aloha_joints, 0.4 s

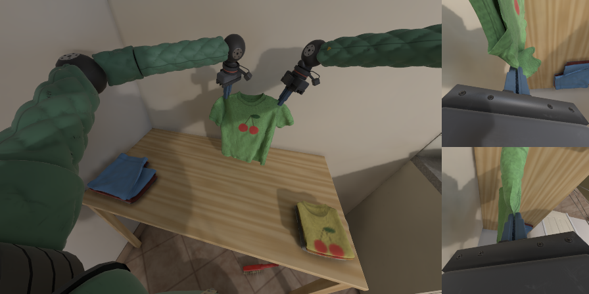R joints 115 32 -116 87 -47 67 -77, 856 -72 1243, -11 38 -92, -88 -47 -9, 2. L joints 100 39 -91 97 83 -96 -65, 857 177 1249, 20 15 -97, -84 54 -9, 2. Torso joints 788. Base. Camera 149 22 1555, 73 19 -66, 25 -97 0
[1.746, 0.673, -1.582, 1.694, 1.454, -1.669, -1.132, 0.02, 2.007, 0.552, -2.033, 1.523, -0.828, 1.173, -1.341, 0.02, 0.788, 0.000, 0.000, 0.000]

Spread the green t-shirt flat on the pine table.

[1.750, 0.645, -1.601, 1.620, 1.490, -1.674, -1.322, 0.00, 1.968, 0.483, -2.022, 1.386, -0.791, 1.343, -1.541, 0.00, 0.787, 0.000, 0.000, 0.001]
